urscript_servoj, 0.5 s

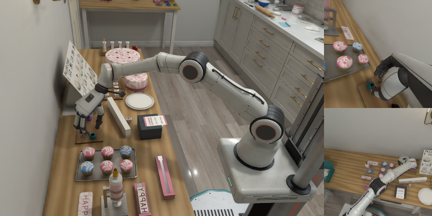R joints 29 59 57 24 66 -108, 776 -239 878, 1 0 -100, 77 63 1, 40, tips 22 36 177, 33 97 178, 8 97 178, -14 57 94, -30 55 85. Torso joints 541. Base. Camera 579 708 1734, -11 -79 -60, -99 8 8
servoj([0.5006, 1.0257, 0.9910, 0.4246, 1.1603, -1.8826])
rq_move(181)
set_thumb([0.022, 0.036, 0.177])
set_index([0.033, 0.097, 0.178])
set_middle([0.008, 0.097, 0.178])
set_ring([-0.014, 0.057, 0.094])
set_little([-0.030, 0.055, 0.085])
set_torso([0.541])
set_base([0.000, 0.000, 0.0000])

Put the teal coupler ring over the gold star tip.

servoj([0.5082, 1.0959, 0.9647, 0.4551, 1.1275, -1.9140])
set_index([0.034, 0.097, 0.178])
set_little([-0.030, 0.056, 0.085])
set_base([0.000, 0.000, 0.0001])
